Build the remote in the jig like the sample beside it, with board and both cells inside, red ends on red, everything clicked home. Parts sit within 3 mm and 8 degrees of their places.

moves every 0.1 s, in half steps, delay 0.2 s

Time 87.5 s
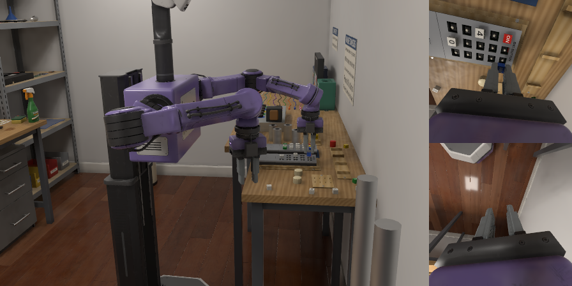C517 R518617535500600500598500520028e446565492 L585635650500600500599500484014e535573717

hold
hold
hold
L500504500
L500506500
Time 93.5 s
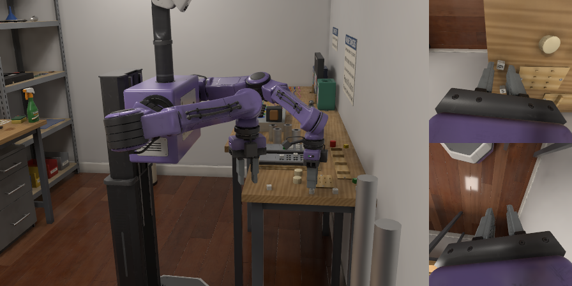C517 R518617535500600500598500520028e446566492 L575643588500600500532500595028e538570661

L500522500
L500516500
hold
L500502500500500500472
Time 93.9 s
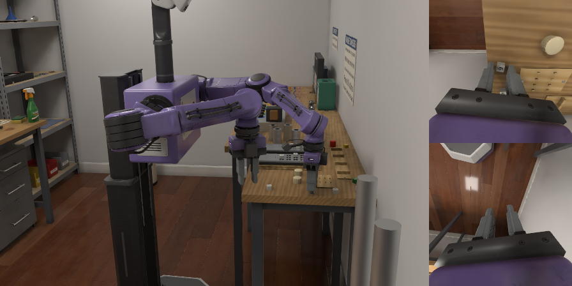C517 R518617535500600500598500520028e446566492 L575646588500600500533500594028e538572661

hold
L500500500
hold
L498490502
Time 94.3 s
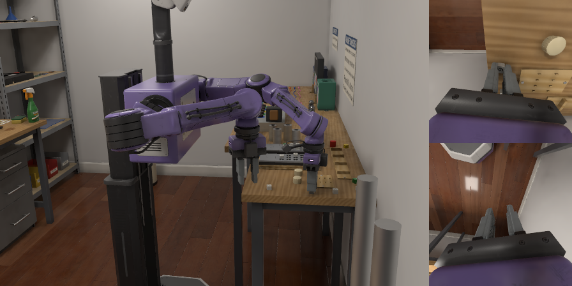C517 R518617535500600500598500520028e446566492 L575647587500600500533500594014e538572660

L499472504
L500454518500506500500
L499442539500518500500e512466549
L497444570500536500500e518468584
L496454605500558502500e521474616
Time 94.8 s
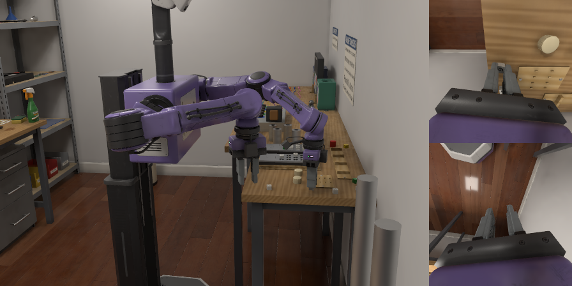C517 R518617535500600500598500520028e446566492 L575643588500600500534500594014e538570662

L495466633500582502500e517484641
L496474656500604502500e509500661
L494480668500618502500e496512670
L493482675500626500500e482522671
